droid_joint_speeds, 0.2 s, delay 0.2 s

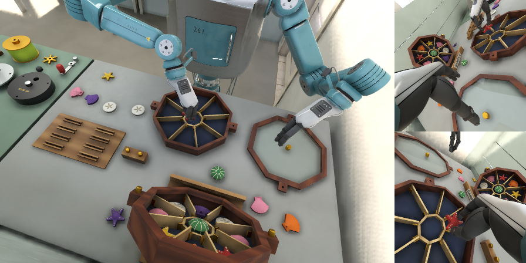R joints 106 24 -104 113 58 -54 59, 477 11 86, 0 0 -100, 74 67 0, 11, tips 15 29 124, 15 65 126, 6 45 65. L joints 37 40 10 108 69 -105 -26, 480 353 133, 0 0 -100, -71 71 0, 96, tips 15 12 123, 21 -106 124, 4 -106 125. Torso joints 247. Base. Camera 885 115 629, -54 -8 -84, -26 96 7

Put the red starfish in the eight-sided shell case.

[-0.19, -0.41, -0.02, -0.45, -0.22, -0.19, 0.43, 1.00, 0.000, 0.000, 0.000, 0.000, 0.000, 0.000, 0.000, 0.000, 0.000, 0.01, 0.00, -0.01, 0.00, 0.00, 0.00, 0.01, 0.00, 0.000, 0.000, 0.000, 0.000, 0.000, 0.000, 0.000, 0.000, 0.000, -0.001, 0.000, 0.000, 0.00]
